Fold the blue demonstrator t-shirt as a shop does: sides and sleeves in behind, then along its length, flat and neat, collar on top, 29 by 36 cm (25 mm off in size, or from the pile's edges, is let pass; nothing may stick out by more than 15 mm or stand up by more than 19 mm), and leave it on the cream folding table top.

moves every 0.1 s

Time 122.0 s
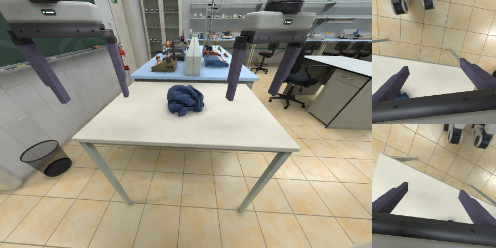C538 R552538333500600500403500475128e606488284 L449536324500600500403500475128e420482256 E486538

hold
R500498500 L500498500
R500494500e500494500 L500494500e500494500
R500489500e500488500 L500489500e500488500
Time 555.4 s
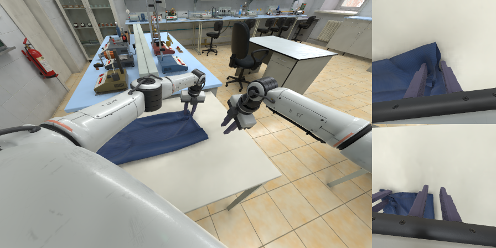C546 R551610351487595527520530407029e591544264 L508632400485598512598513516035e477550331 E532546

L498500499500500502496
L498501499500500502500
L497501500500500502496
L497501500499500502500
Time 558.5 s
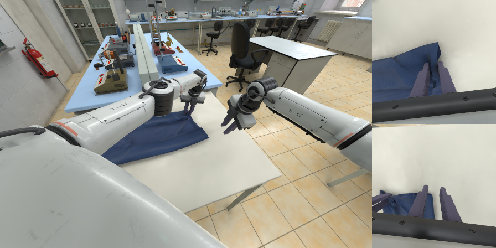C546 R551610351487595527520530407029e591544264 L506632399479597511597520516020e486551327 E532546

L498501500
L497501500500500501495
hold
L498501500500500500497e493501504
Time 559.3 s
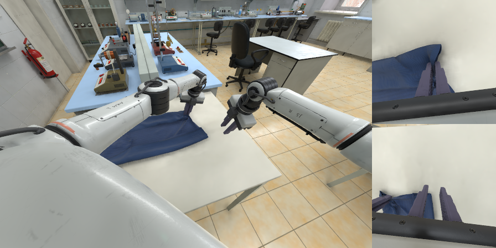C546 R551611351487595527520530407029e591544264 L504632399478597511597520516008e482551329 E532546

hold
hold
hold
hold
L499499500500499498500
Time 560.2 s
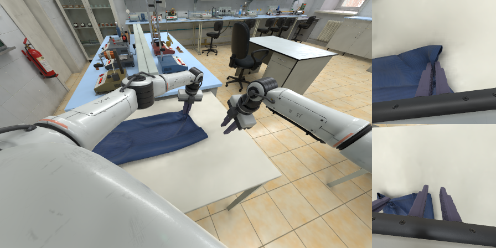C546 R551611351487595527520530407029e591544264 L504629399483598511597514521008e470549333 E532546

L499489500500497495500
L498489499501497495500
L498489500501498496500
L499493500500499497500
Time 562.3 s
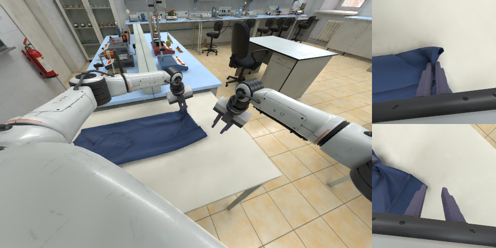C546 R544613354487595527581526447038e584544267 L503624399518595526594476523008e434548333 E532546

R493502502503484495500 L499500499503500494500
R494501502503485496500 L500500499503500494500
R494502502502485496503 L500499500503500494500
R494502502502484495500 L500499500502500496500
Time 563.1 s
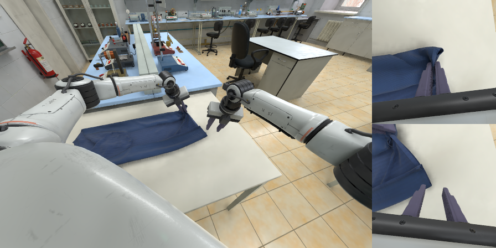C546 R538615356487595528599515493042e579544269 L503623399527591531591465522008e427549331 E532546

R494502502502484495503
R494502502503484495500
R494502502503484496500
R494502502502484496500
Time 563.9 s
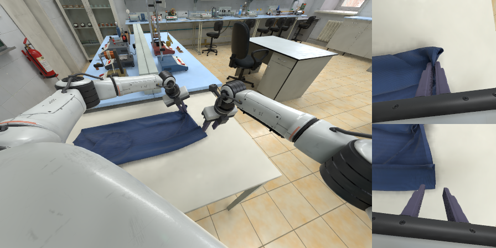C546 R534616357487595528595504532045e574545270 L503623399527591531591465522008e427549331 E532546

hold
R501500500 L501500500
R502500500 L502500500500501500500 B500500502
R503500499500501500500 L504500500 B500500505
R503500499 L504500500 B500500508
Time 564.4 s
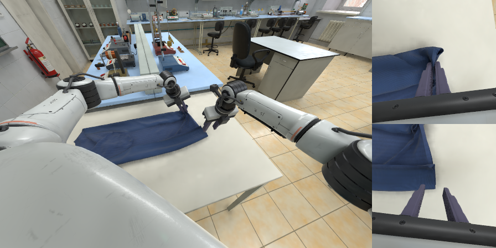C546 R534616357487595528595504531045e575545270 L504623399528591531591465521008e428550331 E532546

R504500499500501500500 L506500500500501500500 B500500510
R507500498500502500500 L509500499500502500500 B500500511
R510500497500502500500 L513500499500502500500 B500500513
R512500497500502500500 L515500499500502500500 B500500516
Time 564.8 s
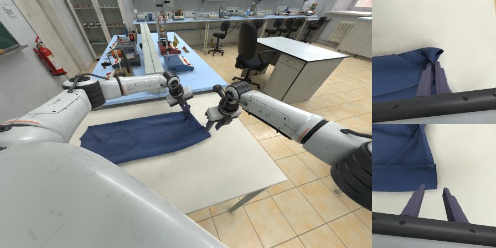C546 R538616356488595528596504529045e578545269 L508623398528591530592465519008e431550333 E532546

R512500496500502500500 L516500499500502500500 B500500518
R514500495500503500500 L518500499500503500500 B500500519
R516500494500504500500 L522500498500504500500 B500500520
R518500494500504500500 L524500497501504500500 B500500521
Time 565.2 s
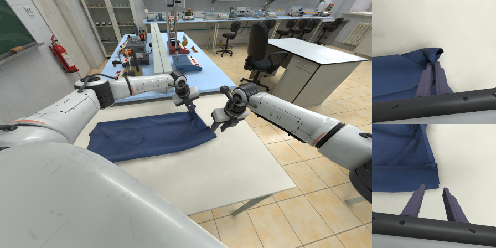C546 R545616353489595529597503524045e584544266 L517623398530591528593466514008e438551334 E532546

R519500493500504500500 L525500496501504499500 B500500522
R520500493500504500500 L526500496500504499500 B500500523
R520500492500504500500 L527500496500504500500 B500500524
R521500491500504500500 L528500495500504500500 B500500524
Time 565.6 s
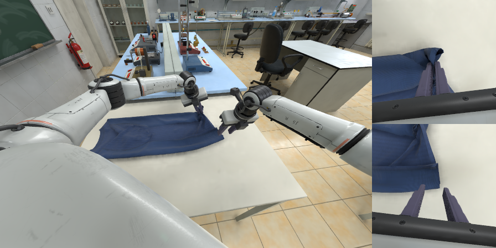C546 R553616350491595530598503518045e592544263 L529624396532591527593465508008e447552335 E532546

R521500490500505500500 L528500494500505500500 B500500523
R521500490499505500500 L529499494500505500500 B500500522
R521500490499505500500 L529499494500504500500 B500500521
R521500490500504500500 L528500493500504500500 B500500521
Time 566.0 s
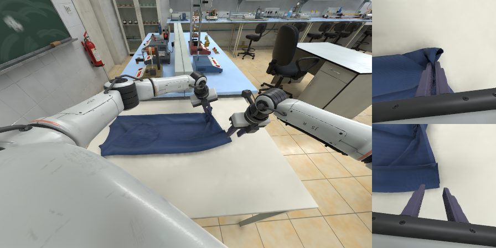C546 R563616346494595530599503511045e599544258 L542623393533591524594465502008e457552335 E532546

R520500490500504500500 L526500493501504500500 B500500520
R518500490500504500500 L524500493501504500500 B500500518
R517500490500504500500 L523500493500504500500 B500500516
R516500490500504500500 L522500493500504500500 B500500514
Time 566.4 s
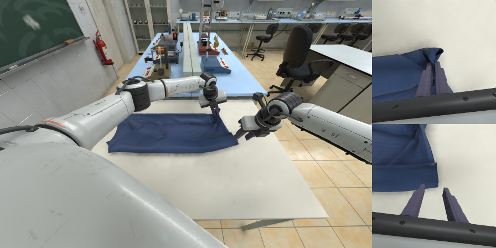C546 R571616342495595531600503505045e606543253 L552623390535591522594465496008e467553334 E532546

R514500491499503500500 L520500493500503500500 B500500513
R512501492499503500500 L518500494500503499500 B500500511
R510500493 L515500495500503499500 B500500508
R509500494500502500500 L513500495500502500500 B500500505
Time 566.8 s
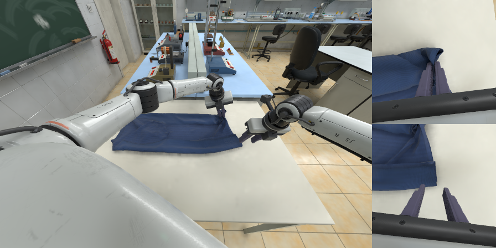C546 R575616338496595531600503501045e610543250 L559624388536591521593465492008e473553332 E532546

R507500495500502500500 L511500496 B500500503
R505500497 L508500497500501500500
R504500498500501500500 L505500498
R503500498 L504499498500501500500
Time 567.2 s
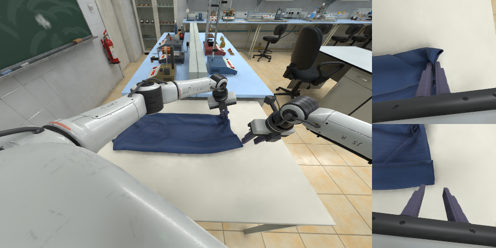C546 R578616337497595531600503499045e611543248 L563624386536591520593465490008e477553330 E532546

hold
L501500500
R500500500
hold
hold
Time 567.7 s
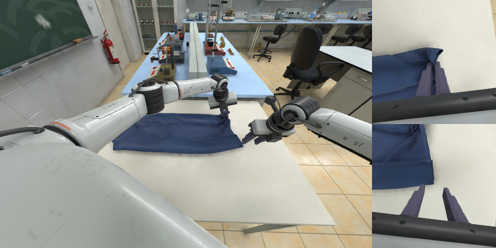C546 R578616337497595531600503499045e612543248 L563623386536591520593465490008e478553330 E532546

R496504506497497501500
R493509511495494501500
R492511513494492502500
R493510512493492502500
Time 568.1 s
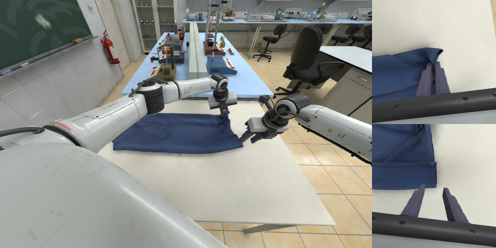C546 R576619340493597524600505506045e606545254 L563624386536591520593465490008e478553330 E532546

R494510511494493501500
R494510510494493501500
R495510509494493502500
R496511507494493502500
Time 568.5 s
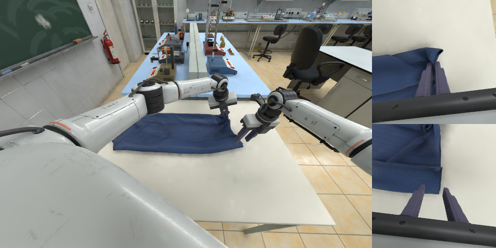C546 R573623345488598513598509516045e593547262 L563624386536591520593465490008e478553330 E532546

R498512504496496500500
R500513503497499499500
R501512502497500499500
R500511501
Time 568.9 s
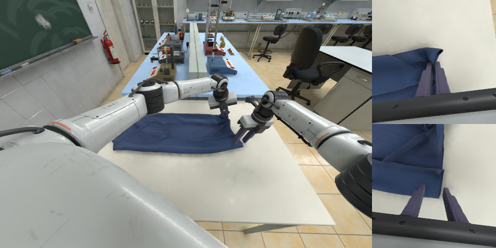C546 R573629346488599506597511520045e581550268 L563623386536591520593465490008e478553330 E532546

R500509500499500499500
R501506500
R500503501
R501502501
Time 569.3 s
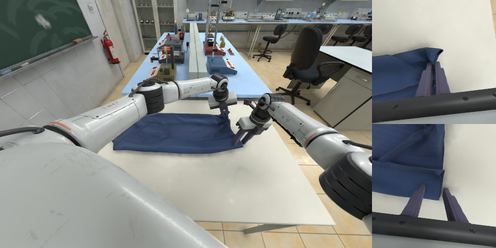C546 R573632346488599505597510520045e577551269 L563623386536591520593465490008e478553330 E532546

hold
R500501500
R500501500500500501500
R499501500500500501496
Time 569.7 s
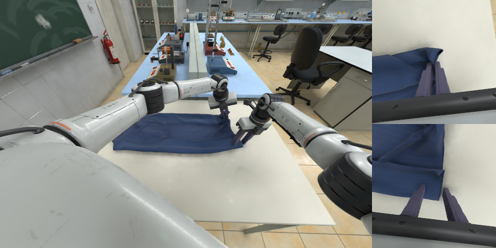C546 R573632346488599506597511520045e576551269 L563623386536591520593465490008e478553330 E532546

R499501500500500501500
R498501500500500501493
R497501500500500502500
R496501499500500502497
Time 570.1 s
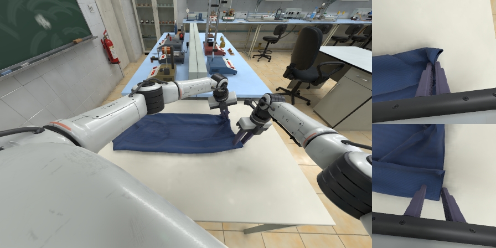C546 R573632346487599506597512519039e576551269 L563623386536591520593465490008e478553330 E532546

hold
R497502500499499501497
R497502499499499502500
R496502500500500502496
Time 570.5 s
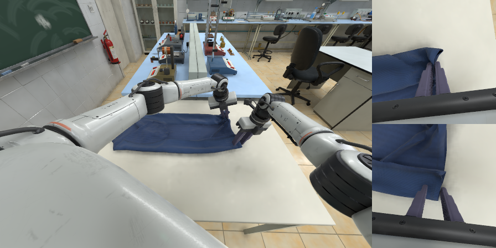C546 R572632346485599505597514520034e574551269 L563623386536591520593465490008e478553330 E532546

R497502499500500503500
R497502499500500503497
R496502499
R496502499499500502496e486500504
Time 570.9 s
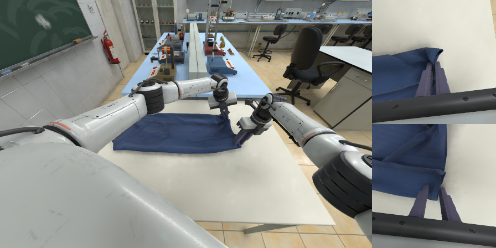C546 R571632346483598505597516520028e575551269 L563623386536591520593465490008e478553330 E532546

R495502499499500503500e483500504
R496502499499500502497e492500501
Re498500500
R498502499
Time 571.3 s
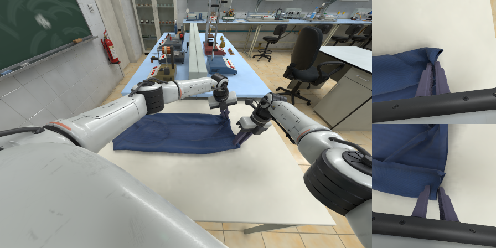C546 R570631346481598504596518520022e570551270 L563623386536591520593465490008e478552330 E532546

hold
hold
Re506500498
R497502499500500501497
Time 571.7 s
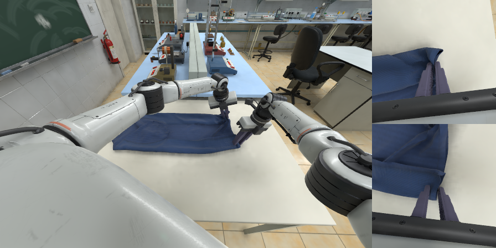C546 R570631346481598504596518520022e571550270 L563623386536591520593465490008e478552330 E532546

R497502499500500502509e500501500
R496502499500500502506
R496502499500499502500
R496502499500499502504e506501498
